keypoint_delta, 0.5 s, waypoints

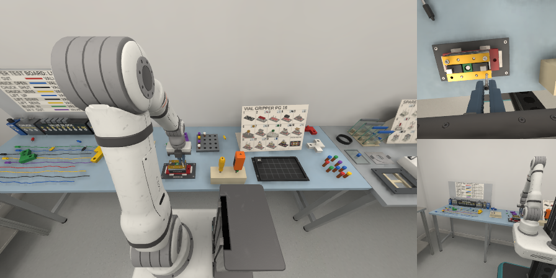R -139 601 430, -1 100 0, 100 1 0, 8. Base. Head -90 46. Camera 737, 0 72 70, 100 0 0

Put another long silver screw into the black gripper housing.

R500504500508500500493500500 E501500
